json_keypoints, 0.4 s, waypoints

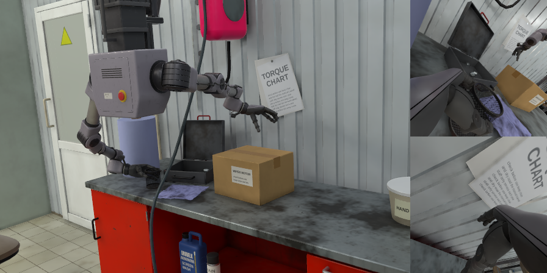R 760 -165 302, 7 -60 -79, 90 -31 32, 96, tips 15 -12 123, 26 105 124, 5 106 125, -16 106 122, -40 102 103. L 367 327 73, -6 -96 -27, -100 6 0, 75, tips 15 -4 125, 25 -97 127, 5 -92 125, -15 -91 122, -37 -92 108. Base. Camera -1123 -1322 680, 75 63 -19, 63 -77 -7
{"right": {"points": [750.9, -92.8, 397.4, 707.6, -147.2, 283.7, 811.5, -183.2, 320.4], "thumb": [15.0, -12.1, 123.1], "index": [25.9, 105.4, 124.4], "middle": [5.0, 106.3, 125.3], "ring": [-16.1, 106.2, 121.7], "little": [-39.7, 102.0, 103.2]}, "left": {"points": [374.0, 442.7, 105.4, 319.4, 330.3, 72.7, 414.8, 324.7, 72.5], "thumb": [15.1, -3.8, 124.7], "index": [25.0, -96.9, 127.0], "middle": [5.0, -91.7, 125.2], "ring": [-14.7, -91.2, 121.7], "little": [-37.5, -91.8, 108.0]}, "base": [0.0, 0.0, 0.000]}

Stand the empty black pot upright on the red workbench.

{"right": {"points": [751.0, -92.9, 397.5, 707.7, -147.2, 283.8, 811.6, -183.3, 320.6]}, "left": {"points": [374.0, 443.7, 104.4, 319.0, 331.4, 71.7, 415.2, 325.7, 71.5], "thumb": [15.2, -3.2, 124.8], "index": [25.0, -98.0, 127.0], "middle": [5.0, -92.1, 125.6], "ring": [-14.8, -91.0, 121.6], "little": [-37.5, -92.8, 108.0]}, "base": [-0.1, 0.0, 0.000]}
